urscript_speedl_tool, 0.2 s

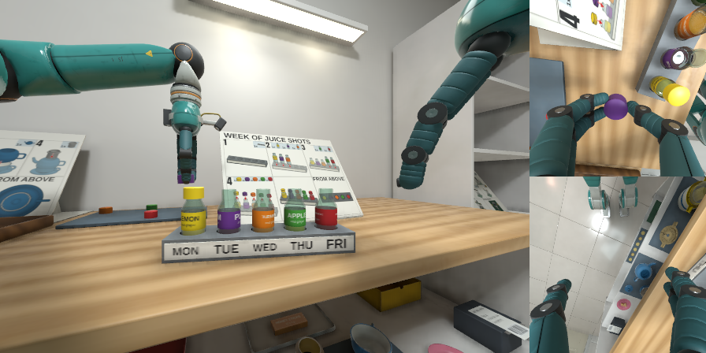R 188 -4 112, 0 100 0, -70 0 72, 126, tips 0 -75 146, 12 74 147, -12 74 147. L -165 -2 372, 0 100 1, 38 1 -93, 24, tips 0 20 146, 12 -20 146, -12 -21 147. Base. Head 46 0. Camera 126, 0 0 100, 100 0 0

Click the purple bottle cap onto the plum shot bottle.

speedl(in_tool([0.000, 0.000, 0.000, 0.00, 0.00, 0.00]), a=5) # right
rq_move(0) # right
set_thumb([0.000, 0.000, 0.000]) # right
set_index([0.000, 0.000, 0.000]) # right
set_middle([0.000, 0.000, 0.000]) # right
speedl(in_tool([0.121, 0.195, -0.040, 0.00, 0.00, 0.00]), a=5) # left
rq_move(237) # left
set_thumb([0.000, 0.000, 0.000]) # left
set_index([0.000, 0.000, 0.000]) # left
set_middle([0.000, 0.000, 0.000]) # left
set_base([0.000, 0.000, 0.00])
set_head([0.00, 0.00])
